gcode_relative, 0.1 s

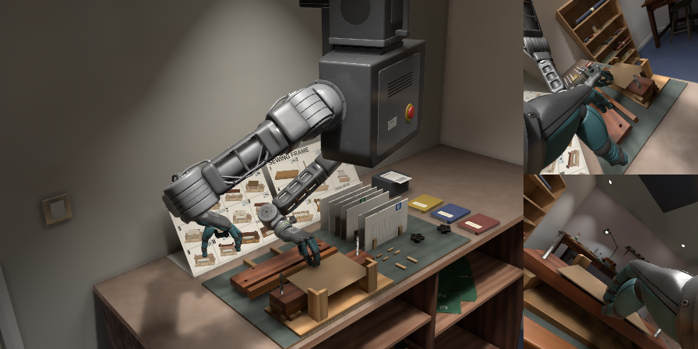R 170 27 101, -56 18 -80, -78 19 59, 8, tips 15 31 126, 23 53 124, 7 55 125, -10 43 56. L 362 244 202, 0 0 -100, 59 81 0, 86, tips 15 4 124, 24 -97 125, 6 -97 125, -10 -40 66. Base. Camera -661 1316 1059, 57 -72 -39, -80 -60 -6

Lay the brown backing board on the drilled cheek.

T1 G91 G1 X0.0 Y0.0 Z0.0 A0.0 B0.0 C0.0 S13.5
